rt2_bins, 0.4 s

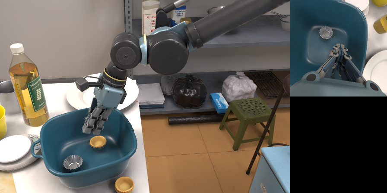R 269 798 82, -9 42 -90, 98 20 0, 0. Camera -347 705 621, 81 -8 -58, -9 -100 0

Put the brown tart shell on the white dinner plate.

0 127 128 112 128 128 128 254
